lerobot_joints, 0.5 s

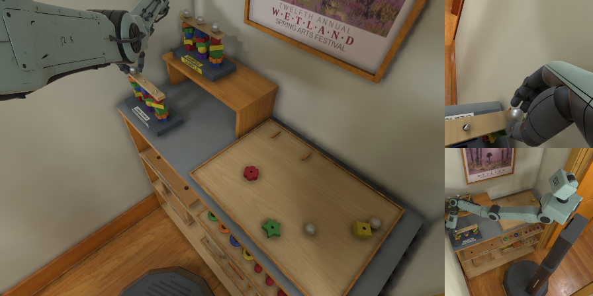R joints -20 57 32 38 -93 -93, 673 348 177, -1 3 -100, -41 91 3, 27, tips 20 33 149, 31 79 150, 8 80 150, -13 49 79. Torso joints 833. Base. Camera 55 -283 678, 59 25 -76, 39 -92 0
{"j1.pos": -19.8, "j2.pos": 57.5, "j3.pos": 32.5, "j4.pos": 38.5, "j5.pos": -92.5, "j6.pos": -93.4, "grip.pos": 24, "thumb_x.pos": 19.6, "thumb_y.pos": 33.2, "thumb_z.pos": 148.7, "index_x.pos": 30.6, "index_y.pos": 79.2, "index_z.pos": 150.0, "middle_x.pos": 7.8, "middle_y.pos": 79.8, "middle_z.pos": 149.8, "ring_x.pos": -13.4, "ring_y.pos": 48.8, "ring_z.pos": 79.2, "t1.pos": 832.7, "forward.pos": 0.0, "left.pos": 0.0, "turn_left.pos": 0.0}

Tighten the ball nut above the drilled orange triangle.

{"j1.pos": -19.6, "j2.pos": 53.3, "j3.pos": 41.0, "j4.pos": 38.5, "j5.pos": -92.4, "j6.pos": -86.4, "grip.pos": 15, "thumb_x.pos": 19.6, "thumb_y.pos": 38.2, "thumb_z.pos": 148.7, "index_x.pos": 30.6, "index_y.pos": 74.2, "index_z.pos": 150.0, "middle_x.pos": 7.8, "middle_y.pos": 74.8, "middle_z.pos": 149.8, "ring_x.pos": -13.4, "ring_y.pos": 48.7, "ring_z.pos": 78.5, "t1.pos": 832.6, "forward.pos": 0.2, "left.pos": 0.0, "turn_left.pos": 0.0}
